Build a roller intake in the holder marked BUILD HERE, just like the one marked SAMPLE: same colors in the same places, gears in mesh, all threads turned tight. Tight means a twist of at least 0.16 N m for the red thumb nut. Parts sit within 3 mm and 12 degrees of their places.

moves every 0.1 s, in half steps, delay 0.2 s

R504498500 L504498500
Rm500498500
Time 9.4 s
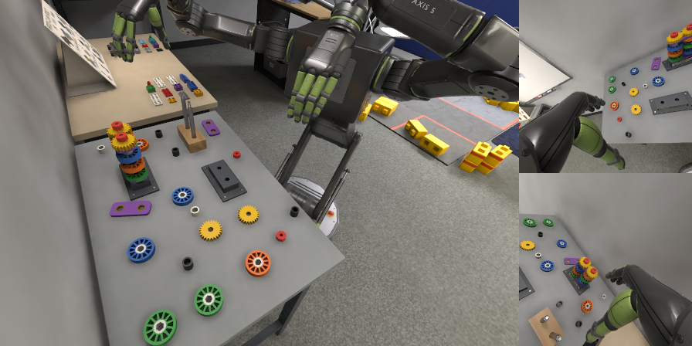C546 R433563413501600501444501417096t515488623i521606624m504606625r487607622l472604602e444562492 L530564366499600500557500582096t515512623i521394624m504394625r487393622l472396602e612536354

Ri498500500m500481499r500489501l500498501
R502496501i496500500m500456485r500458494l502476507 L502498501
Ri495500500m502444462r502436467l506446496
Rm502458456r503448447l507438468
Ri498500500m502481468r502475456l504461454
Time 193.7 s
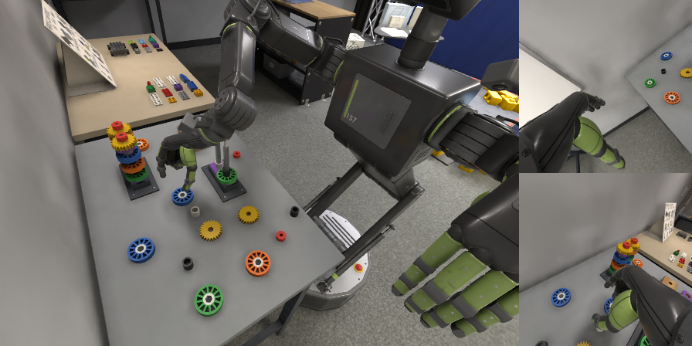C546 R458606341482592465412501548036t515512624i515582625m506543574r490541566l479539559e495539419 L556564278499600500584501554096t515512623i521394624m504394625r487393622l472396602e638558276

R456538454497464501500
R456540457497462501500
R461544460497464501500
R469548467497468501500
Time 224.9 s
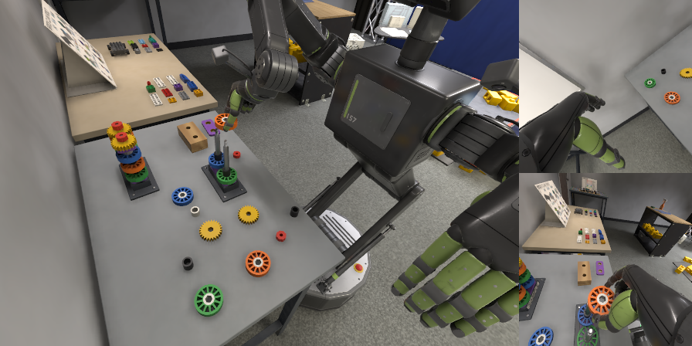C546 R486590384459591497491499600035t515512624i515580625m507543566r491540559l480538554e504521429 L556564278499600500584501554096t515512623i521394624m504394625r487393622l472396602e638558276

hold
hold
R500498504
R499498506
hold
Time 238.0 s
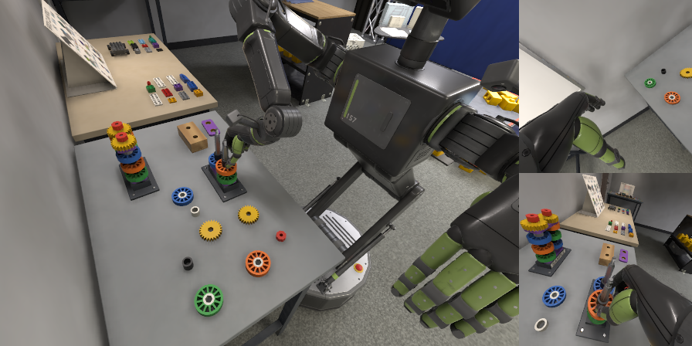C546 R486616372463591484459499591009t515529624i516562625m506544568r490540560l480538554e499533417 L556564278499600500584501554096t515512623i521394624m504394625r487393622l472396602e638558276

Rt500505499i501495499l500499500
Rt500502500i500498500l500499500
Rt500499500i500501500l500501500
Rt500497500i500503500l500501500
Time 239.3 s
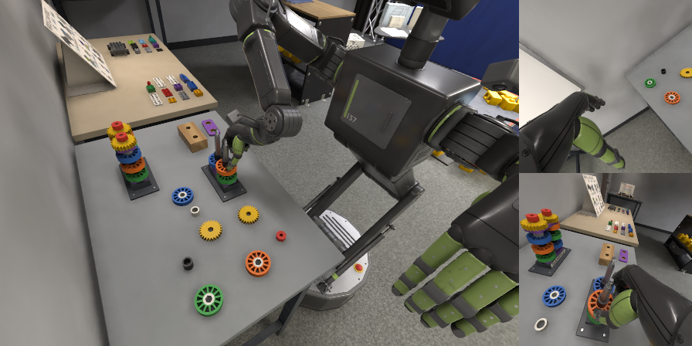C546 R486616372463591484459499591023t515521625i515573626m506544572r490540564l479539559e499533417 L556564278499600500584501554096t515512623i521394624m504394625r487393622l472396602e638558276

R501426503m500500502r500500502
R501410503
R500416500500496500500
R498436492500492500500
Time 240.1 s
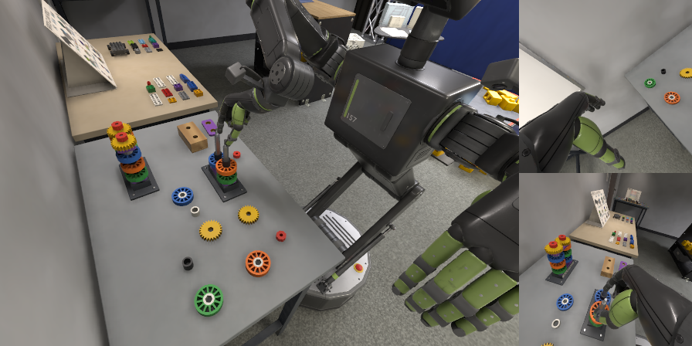C546 R485592367465592481451499587023t515521625i515573626m506544574r490540566l478538559e503523424 L556564278499600500584501554096t515512623i521394624m504394625r487393622l472396602e638558276

R498532419497462501500e501524456
R498534419498462499500e499528460
R497538421498460499500
R497540421497460501500
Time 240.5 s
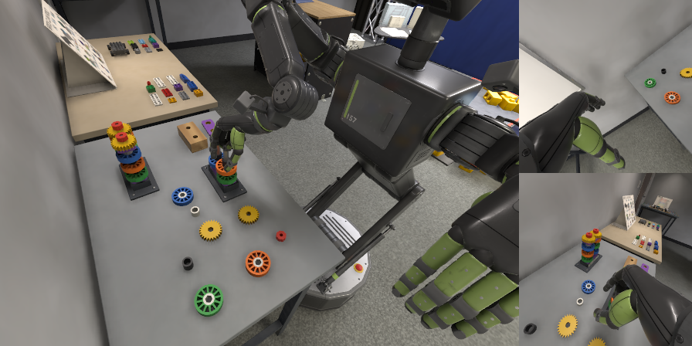C546 R485598349472592472430500571023t515521625i515573626m506544574r490540566l478538559e504527415 L556564278499600500584501554096t515512623i521394624m504394625r487393622l472396602e638558276

R497540421497460501500
R495540420499462502500
R497542421499462502500e491552464
R497544421498460499500e487562468
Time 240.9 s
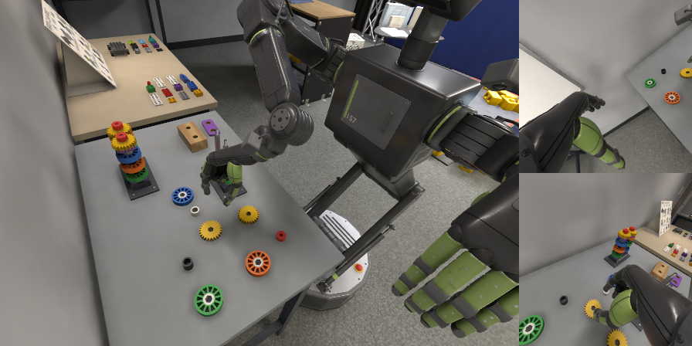C546 R485607330481592465412500547023t515521625i515573626m506544574r490540566l478538559e504534407 L556564278499600500584501554096t515512623i521394624m504394625r487393622l472396602e638558276

R495544420498460499500e492560471
R496544422497462501500e492572471
R498544423497462501500e487592476
R496544430497464501500e491596476
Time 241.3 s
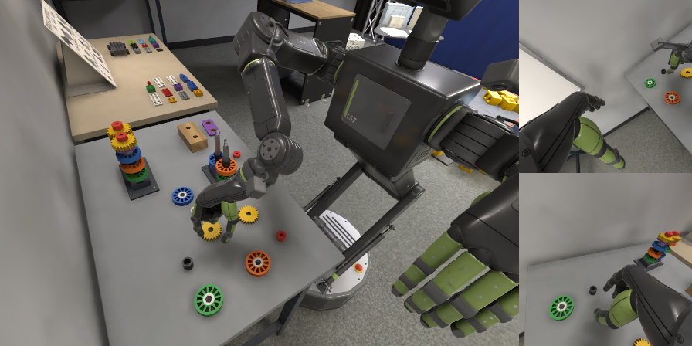C546 R485617312493592461402501520023t515521625i515573626m506544574r490540566l478538559e502546399 L556564278499600500584501554096t515512623i521394624m504394625r487393622l472396602e638558276

R497538444497472501500e500580481
R498532461497482501500e506560483
R500522477497490501500e506540490
R500514488e505530491
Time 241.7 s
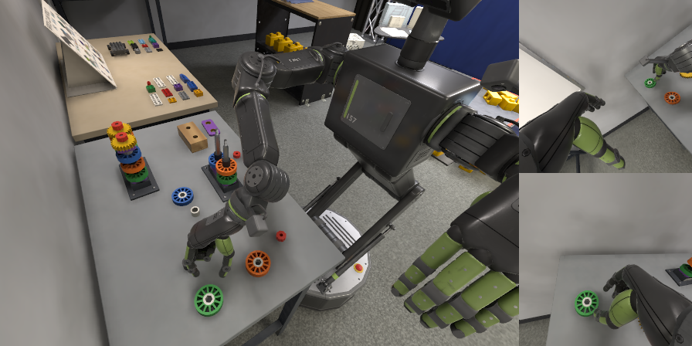C546 R484626298502592460400501497023t515521625i515573626m506544574r490540566l478538559e501565394 L555564278499600500584501554096t515512623i521394624m504394625r487393622l472396602e638558276

R498506499
hold
hold
R501498503
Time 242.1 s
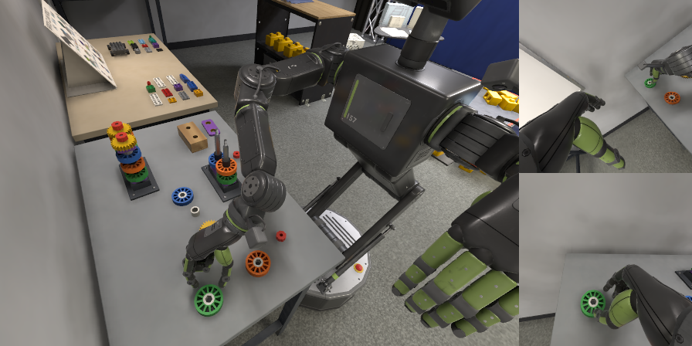C546 R484629295503591460400501494023t515521625i515573626m506544574r490540566l478538559e502571392 L556564278499600500584501554096t515512623i521394624m504394625r487393622l472396602e638558276

R502500501t500495500i500505500
R503514488t500483500i500517500e514524485 Le500502500
R502530478t500483500i500517500e523546474
R503540480e524552477
R502538489e518544485
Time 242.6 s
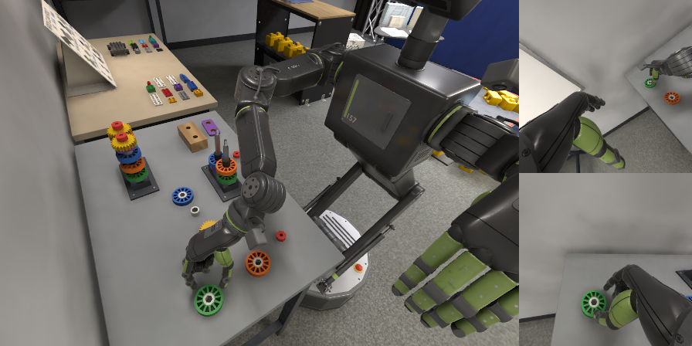C546 R484630294503591459400501494031t515516625i515579626m506544574r490540566l478538559e503573391 L556564278499600500584501554096t515512623i521394624m504394625r487393622l472396602e638558276

R501522498e510526492
R501506503
hold
R501496503
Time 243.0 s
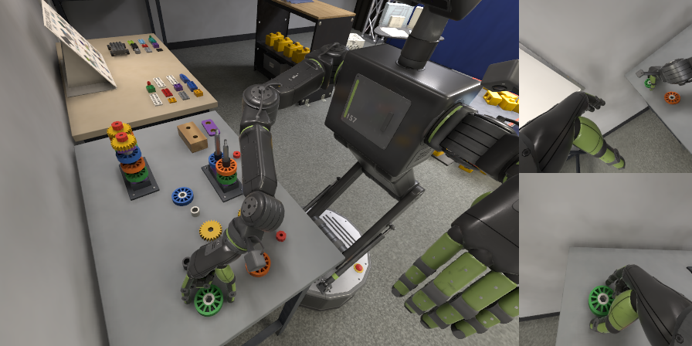C546 R485639290504592460400501494049t515503625i515590626m506544574r490540566l478538559e506582388 L556564278499600500584501554096t515512623i521394624m504394625r487393622l472396602e638558276

hold
hold
hold
R501496503
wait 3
Rt500504500i500496500
hold
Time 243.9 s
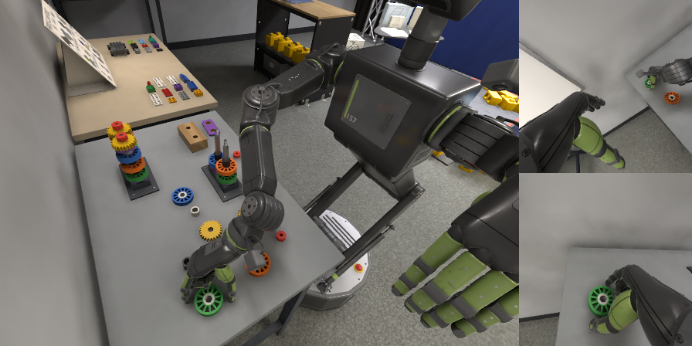C546 R485638290503591459400501494049t515503625i515590626m506544574r490540566l478538559e506582388 L556564278499600500584501554096t515512623i521394624m504394625r487393622l472396602e638558276

hold
Rt500504500i500496500
Ri500496500
Rt500503500i500496500
Rt500503500i500496500
Rt500503500i500496500
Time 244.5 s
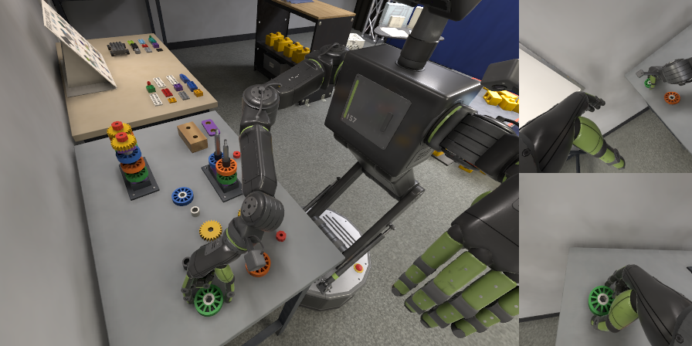C546 R485638290503591459400501494039t515509625i515583626m506544574r490540566l478538559e506582388 L556564278499600500584501554096t515512623i521394624m504394625r487393622l472396602e638558276

Rt500503500i500496500
Rt500501500i500498500
Rt500506500i501494500m500499498r500501498l500501499
Rt500508499i501492499m500500497r500500497l501501497
hold
Rt500509499i500491499m500500497r500500497l501501497
Rm500500497r500500497l501500498
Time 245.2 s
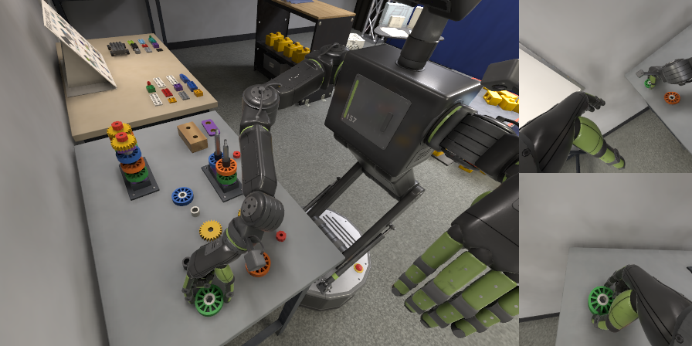C546 R485638290503591460400501494036t515511624i515580626m506544572r490540564l479539558e506582388 L556564278499600500584501554096t515512623i521394624m504394625r487393622l472396602e638558276

Rm500500497l500500498
Rm500500497r500500497l500500498
Rl501499499
hold
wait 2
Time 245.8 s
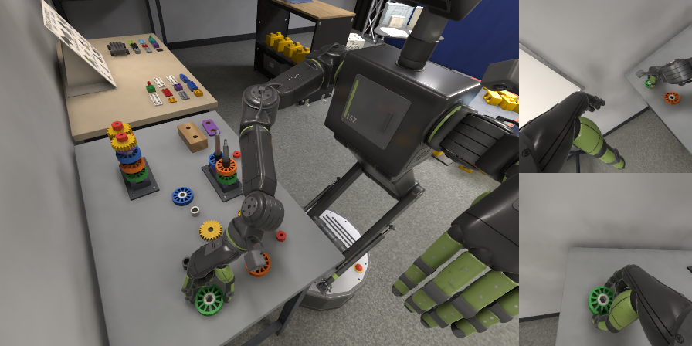C546 R485638290503591460400501494036t515511624i515580625m506544567r491540560l480539554e506582388 L556564278499600500584501554096t515512623i521394624m504394625r487393622l472396602e638558276

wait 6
R499480513e490500513
R496460530e473498528
R489446549500498500500e458484545
R486436564500496500500e450472563
R484432575500496500500
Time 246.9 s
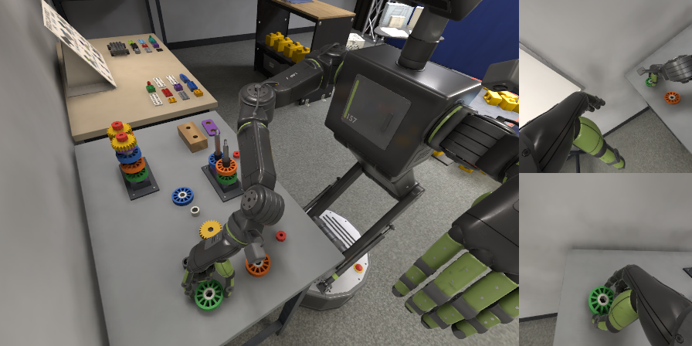C546 R484634293503591459400501494036t515511624i515580625m506544567r491540559l480539554e503582392 L556564278499600500584501554096t515512623i521394624m504394625r487393622l472396602e638558276

R484432579500494500500
R485434582500494500500
R485434582501494498500
R484434584501494498500
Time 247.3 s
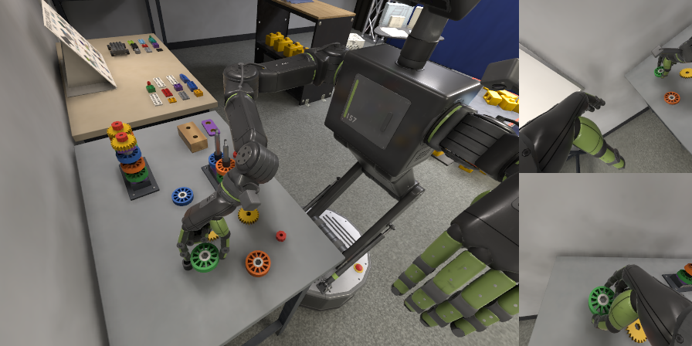C546 R481621308504591459400500490036t515511624i515580625m506544567r491540559l480539554e492575407 L556564278499600500584501554096t515512623i521394624m504394625r487393622l472396602e638558276

R483438586
R482442587500496500500
R482446590500494500500
R482452594503494499500
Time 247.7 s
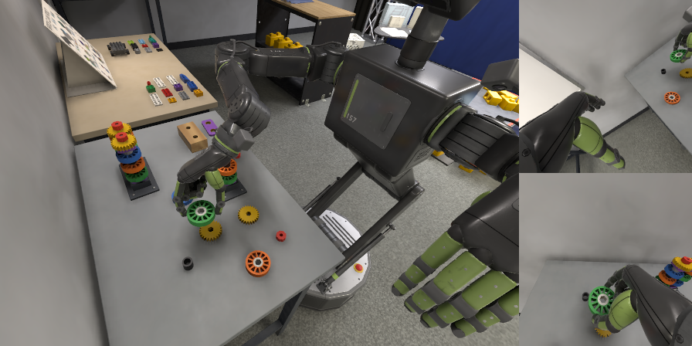C546 R477607326506591459401500487036t515511624i515580625m506544567r491540559l480539554e485568425 L556564278499600500584501554096t515512623i521394624m504394625r487393622l472396602e638558276

R481458596503494499500
R481462596501494498500
R480468598501494498500
R481476596500494500500
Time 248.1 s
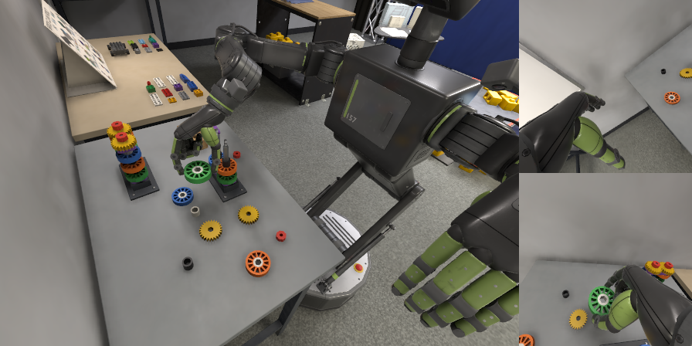C546 R472596346507591460401500483036t515511624i515580625m506544567r491540559l480539554e483564446 L556564278499600500584501554096t515512623i521394624m504394625r487393622l472396602e639558276

R482482590
R486490573500496500500
R490494555
R493498534
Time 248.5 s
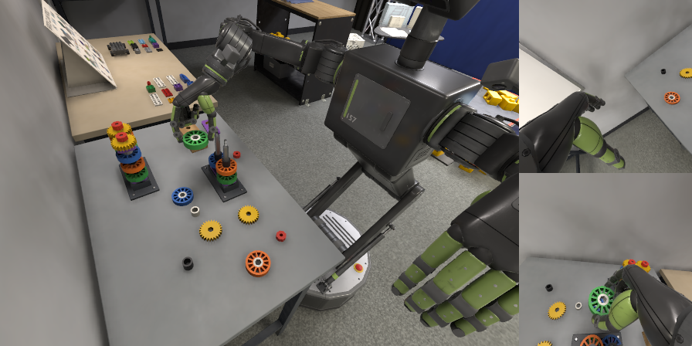C546 R468591366509591460402500479036t515511624i515580625m506544567r491540559l480539554e487564467 L556564278499600500584501554096t515512623i521394624m504394625r487393622l472396602e639558276

R497498520
hold
hold
hold
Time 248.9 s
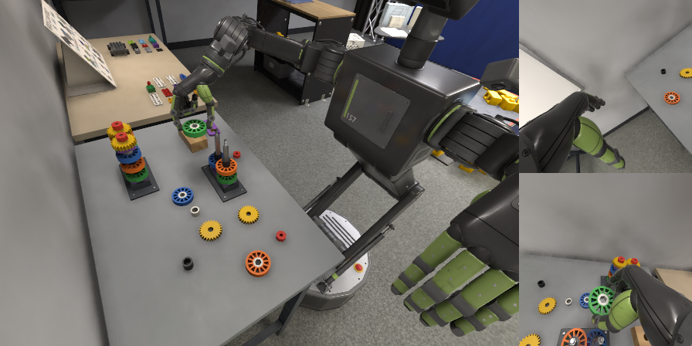C546 R466590374509591460403500478036t515511624i515580625m506544567r491540559l480539554e489565475 L555564278499600500584501554096t515512623i521394624m504394625r487393622l472396602e638558276

hold
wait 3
R520500513500498500500
R540502527501496498500
R552506537
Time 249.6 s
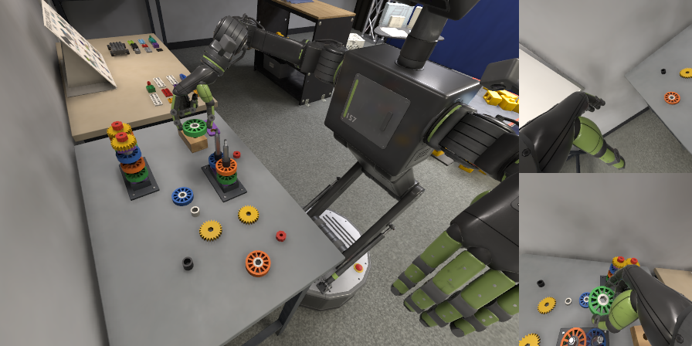C546 R467591375509591461403500478036t515511624i515580625m506544567r491540559l480539554e489565475 L555564278499600500584501554096t515512623i521394624m504394625r487393622l472396602e638558276

R553510535499498497500
R538518526
R518524513500498500500
R507528504
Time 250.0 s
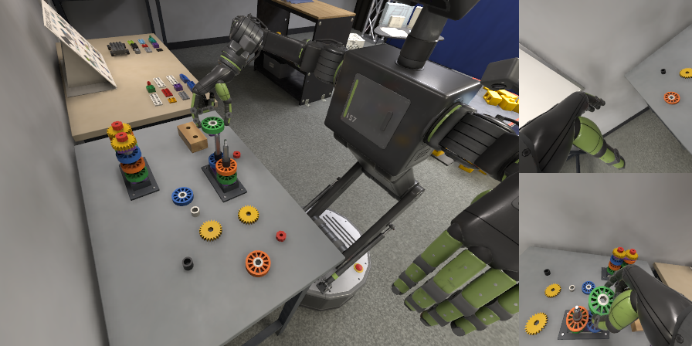C546 R477593382511591461403502476036t515511624i515580625m506544567r491540559l480539554e492566482 L556564278499600500584501554096t515512623i521394624m504394625r487393622l472396602e638558276

R502530501
R502530501
R502534501
R502548501e503510507
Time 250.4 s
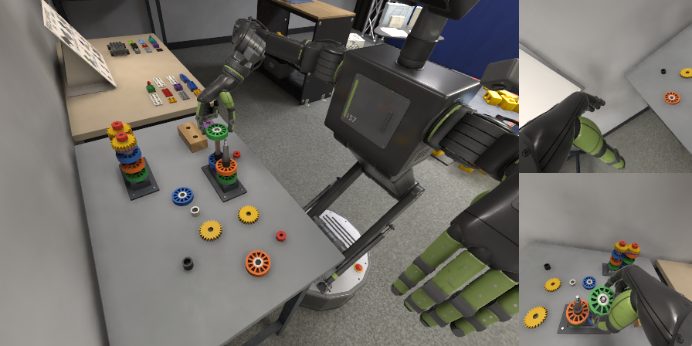C546 R478599383511591461403501475036t515511624i515580625m506544567r491540559l480539554e494569484 L555564278499600500584501554096t515512623i521394624m504394625r487393622l472396602e638558276

R502560501
R500556500
R502544501
R502522501
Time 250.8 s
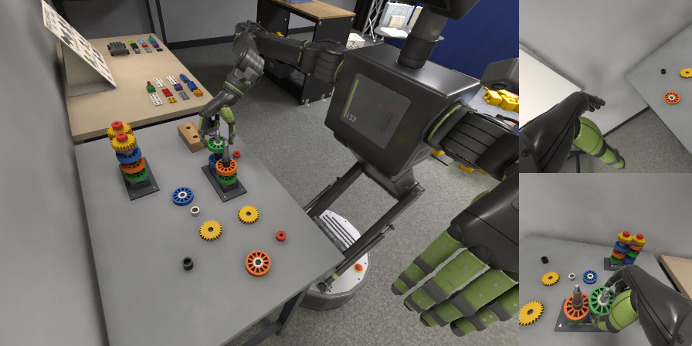C546 R479611383512591461403502475036t515511624i515580625m506544567r491540559l480539554e494571485 L555564278499600500584501554096t515512623i521394624m504394625r487393622l472396602e638558276

hold
R502498501
hold
Rt500507500i500493500l500499500
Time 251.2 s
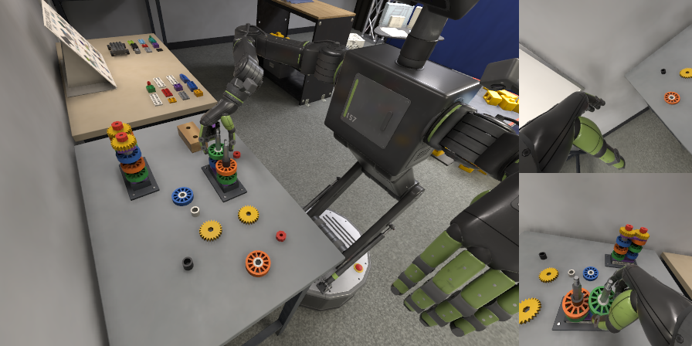C546 R479615383511591461403501475036t515511624i515580625m506544567r491540559l480539554e494574485 L555564278499600500584501554096t515512623i521394624m504394625r487393622l472396602e638558276

Rt500502500i500498500l500499500
Rt500499500i500501500l500501500
Rt500497500i500503500l500501500
Rt500495500i500505500
Rt500494500i500507500m500500503r500500502l500500502
Rt500497500i501504500m500500505r500500504l500500503
Rm500500506l500500503
R499494502t500501500r499500504l500500503
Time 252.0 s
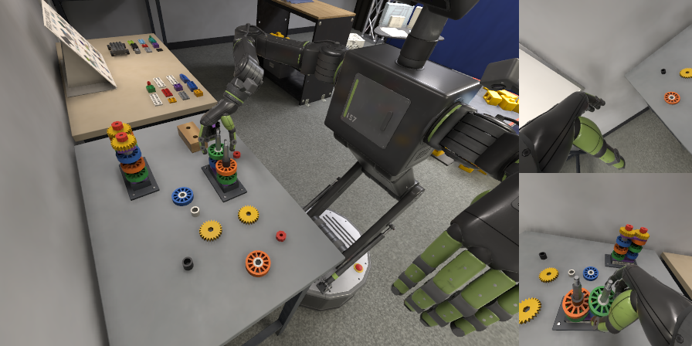C546 R479615383511591461403502475043t515506624i514586626m506544568r491540560l479539554e494574485 L556564278499600500584501554096t515512623i521394624m504394625r487393622l472396602e638558276

R501474503
R501450503m500500501l500500502
R502426501r500500502
R500408500r500500501
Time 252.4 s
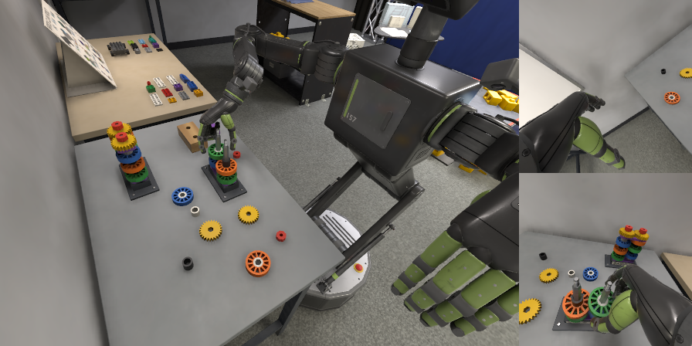C546 R478613383511591461403501475045t515506624i515587626m506544573r490540564l479539558e494573485 L555564278499600500584501554096t515512623i521394624m504394625r487393622l472396602e638558276

R500406496500502500500
R502416489500504500500
R498440473500506500500e483466459
R494468452500508500500
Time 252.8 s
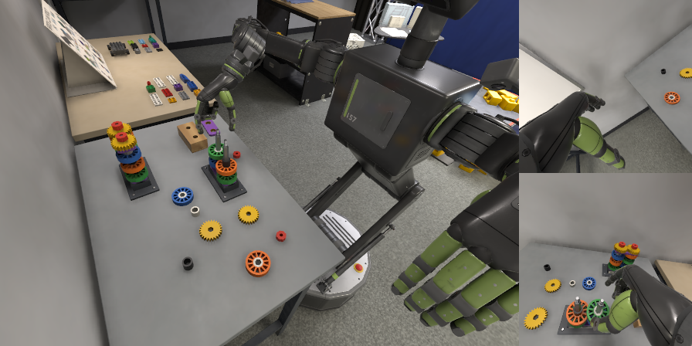C546 R478595382511591461403501476045t515506624i515587626m506544574r490540566l478539559e493567483 L556564278499600500584501554096t515512623i521394624m504394625r487393622l472396602e638558276

R492498429500510500500
R491520412500512500500
R490538405500514500500
R489546407499514502500
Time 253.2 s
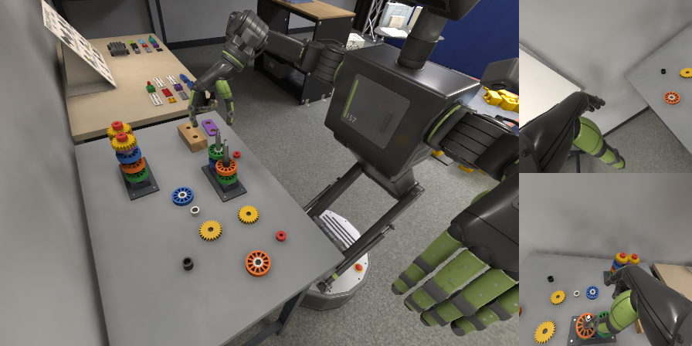C546 R477587372509591460402502482045t515506624i515587626m506544574r490540566l478539559e488562470 L556564278499600500584501554096t515512623i521394624m504394625r487393622l472396602e638558276

R492552410499512502500
R492556413499514502500
R490558414499514502500
R490560414499514502500
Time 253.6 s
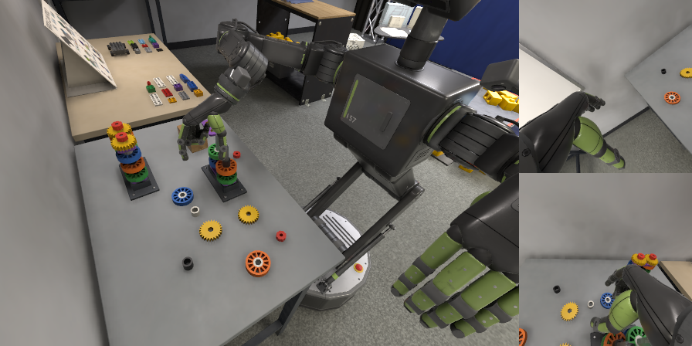C546 R475598351505592460400502491045t515506624i515587626m506544574r490540566l478539559e483564448 L555564278499600500584501554096t515512623i521394624m504394625r487393622l472396602e638558276

R491560415497514501500
R490560417497512501500
R490562421499512502500
R491560427499512502500
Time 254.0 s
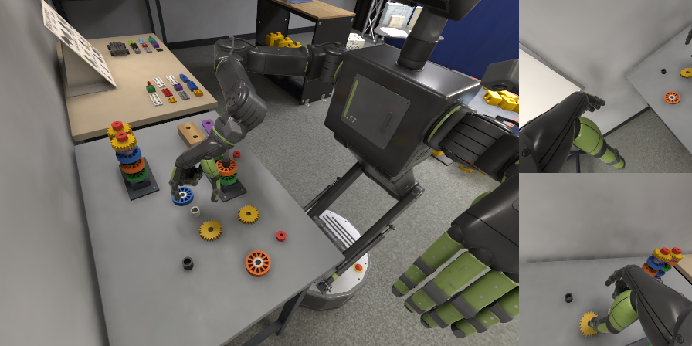C546 R473611331501592460400501502045t515506624i515587626m506544574r490540566l478539559e485569427 L556564278499600500584501554096t515512623i521394624m504394625r487393622l472396602e638558276

R493550442499510502500
R495538459500508500500
R496526479
R497514493
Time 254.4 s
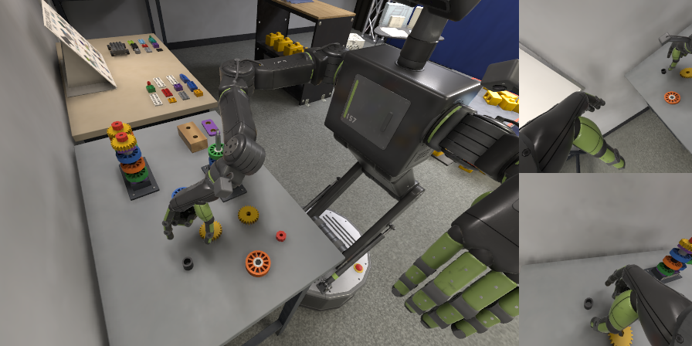C546 R471624315497592460401501510045t515506624i515587626m506544574r490540566l478539559e491576409 L556564278499600500584501554096t515512623i521394624m504394625r487393622l472396602e638558276

R500506500
hold
hold
hold
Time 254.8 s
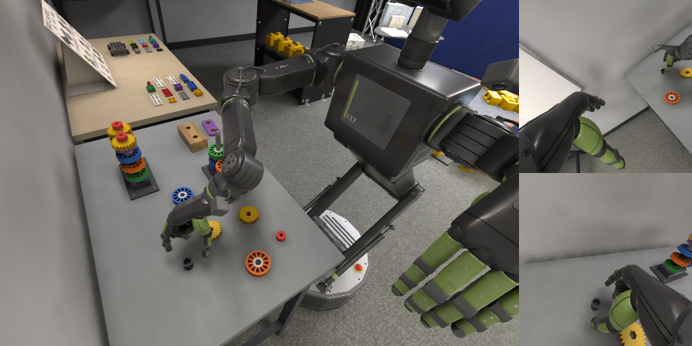C546 R470628311496592460401501512045t515506624i515587626m506544574r490540566l478539559e493578405 L556564278499600500584501554096t515512623i521394624m504394625r487393622l472396602e638558276

R499516494497498501500t500512500i500489500
R497536489
R498542492499500502500t500511500i500489500
R500536496t500501500i500498500
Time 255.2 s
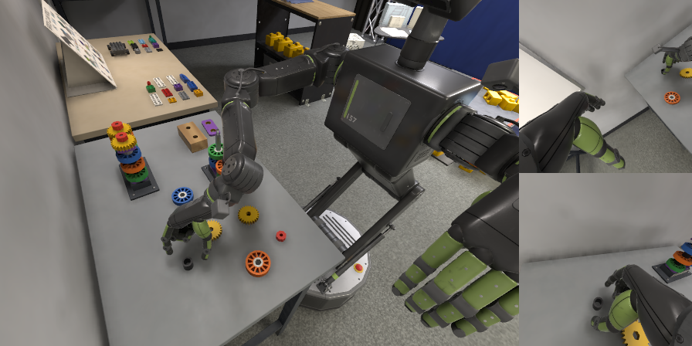C546 R470631310496591460401501511037t515511624i515582626m506544574r490540566l478539559e494579405 L556564278499600500584501554096t515512623i521394624m504394625r487393622l472396602e638558276

R503520499t500505499i500494499m500500498r500500498l501500499
R501504503t500502500i500498500m500500501r500500501l500500501
Rt500499500i500499500m500500501r500500501
Rt500503500i500495500m500500501r500501500l500501500
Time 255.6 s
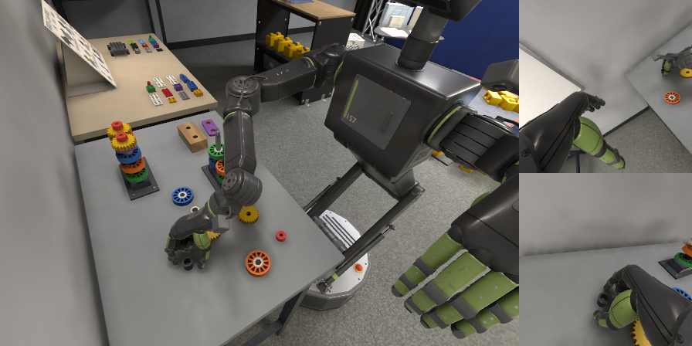C546 R470638309496591459401500511025t515519624i515574625m506544573r490540565l479539559e495583403 L556564278499600500584501554096t515512623i521394624m504394625r487393622l472396602e638558276

Rt500499500i500499500r500501500l501500500
Rt500505499i500496499m500500499r500500499l501500499
Rt500504500i500495500m500500501r500499500l501500500
Ri500496500
Rt500503501i500497501m500500501l500500501
